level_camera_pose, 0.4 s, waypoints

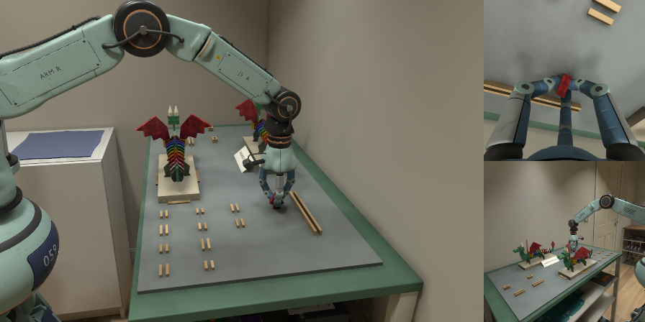R 95 476 875, 0 100 0, -1 0 100, 9, tips 0 -16 147, 7 7 145, -7 7 144. Base. Camera 514, 0 39 92, 100 -1 0
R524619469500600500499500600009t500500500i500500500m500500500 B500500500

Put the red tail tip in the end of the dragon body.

R524618469500600500499500600000t500512495i492492494m508492495
